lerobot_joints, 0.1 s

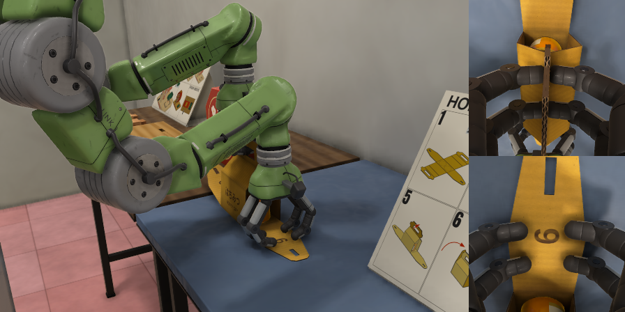R joints -17 -25 42 85 135 127 -23, 386 -105 0, 0 0 -100, -100 9 0, 30, tips 18 -23 131, 18 23 131, -18 23 131, -18 -23 131. L joints -21 -25 72 64 63 -151 -106, 422 66 115, -4 0 -100, 99 -16 -4, 0, tips 19 7 130, 18 -8 130, -18 -5 128, -18 6 128. Torso joints 722. Base. Camera -110 -845 439, 47 83 -29, 86 -51 -8
{"right_j1.pos": -16.9, "right_j2.pos": -25.0, "right_j3.pos": 41.9, "right_j4.pos": 84.6, "right_j5.pos": 135.2, "right_j6.pos": 126.6, "right_j7.pos": -22.6, "right_grip.pos": 24, "right_thumb_x.pos": 18.4, "right_thumb_y.pos": -23.3, "right_thumb_z.pos": 130.6, "right_index_x.pos": 18.4, "right_index_y.pos": 22.9, "right_index_z.pos": 130.6, "right_middle_x.pos": -18.4, "right_middle_y.pos": 23.3, "right_middle_z.pos": 130.6, "right_ring_x.pos": -18.4, "right_ring_y.pos": -23.3, "right_ring_z.pos": 130.5, "left_j1.pos": -20.5, "left_j2.pos": -24.6, "left_j3.pos": 72.0, "left_j4.pos": 64.2, "left_j5.pos": 63.1, "left_j6.pos": -150.6, "left_j7.pos": -106.1, "left_grip.pos": 0, "left_thumb_x.pos": 18.7, "left_thumb_y.pos": 7.2, "left_thumb_z.pos": 130.1, "left_index_x.pos": 18.4, "left_index_y.pos": -7.6, "left_index_z.pos": 129.9, "left_middle_x.pos": -18.4, "left_middle_y.pos": -4.9, "left_middle_z.pos": 127.9, "left_ring_x.pos": -18.4, "left_ring_y.pos": 5.8, "left_ring_z.pos": 128.3, "t1.pos": 721.6, "forward.pos": 0.0, "left.pos": 0.0, "turn_left.pos": 0.0}

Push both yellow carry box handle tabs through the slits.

{"right_j1.pos": -17.1, "right_j2.pos": -25.6, "right_j3.pos": 42.7, "right_j4.pos": 85.1, "right_j5.pos": 134.5, "right_j6.pos": 127.7, "right_j7.pos": -22.6, "right_grip.pos": 30, "right_thumb_x.pos": 18.4, "right_thumb_y.pos": -26.3, "right_thumb_z.pos": 130.6, "right_index_x.pos": 18.4, "right_index_y.pos": 29.9, "right_index_z.pos": 133.6, "right_middle_x.pos": -18.4, "right_middle_y.pos": 28.3, "right_middle_z.pos": 132.6, "right_ring_x.pos": -18.4, "right_ring_y.pos": -26.3, "right_ring_z.pos": 130.5, "left_j1.pos": -20.8, "left_j2.pos": -25.2, "left_j3.pos": 71.6, "left_j4.pos": 64.8, "left_j5.pos": 62.7, "left_j6.pos": -150.3, "left_j7.pos": -106.2, "left_grip.pos": 0, "left_thumb_x.pos": 18.7, "left_thumb_y.pos": -3.9, "left_thumb_z.pos": 124.0, "left_index_x.pos": 17.4, "left_index_y.pos": 16.3, "left_index_z.pos": 107.9, "left_middle_x.pos": -18.4, "left_middle_y.pos": 14.8, "left_middle_z.pos": 114.7, "left_ring_x.pos": -18.4, "left_ring_y.pos": -14.1, "left_ring_z.pos": 114.7, "t1.pos": 721.1, "forward.pos": 0.1, "left.pos": 0.0, "turn_left.pos": 0.0}
